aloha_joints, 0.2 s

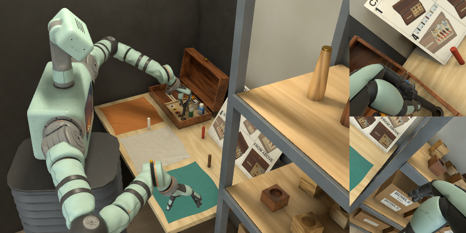R joints 34 81 -44 135 63 -73 81, 400 -258 202, 0 0 -100, 99 17 0, 81, tips 13 -10 103, 18 89 104, 3 90 105. L joints 22 81 -39 103 59 -52 69, 465 445 128, 0 0 -100, -98 -20 0, 5, tips 13 -28 105, 19 -48 107, 4 -42 103. Torso joints 297. Base. Camera 313 -1149 1218, 5 81 -59, 100 -6 0
[0.387, 1.417, -0.680, 1.801, 1.028, -0.906, 1.197, 0.06, 0.013, -0.028, 0.105, 0.019, -0.048, 0.107, 0.004, -0.042, 0.103, 0.596, 1.411, -0.765, 2.359, 1.107, -1.279, 1.417, 1.00, 0.013, -0.010, 0.103, 0.018, 0.089, 0.104, 0.003, 0.090, 0.105, 0.297, 0.000, 0.000, 0.000]

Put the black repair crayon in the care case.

[0.377, 1.395, -0.688, 1.765, 1.010, -0.872, 1.170, 0.00, 0.016, -0.041, 0.101, 0.017, -0.035, 0.101, 0.004, -0.042, 0.103, 0.597, 1.410, -0.765, 2.358, 1.107, -1.279, 1.417, 1.00, 0.013, -0.010, 0.103, 0.018, 0.089, 0.104, 0.003, 0.090, 0.105, 0.297, 0.000, 0.000, 0.000]
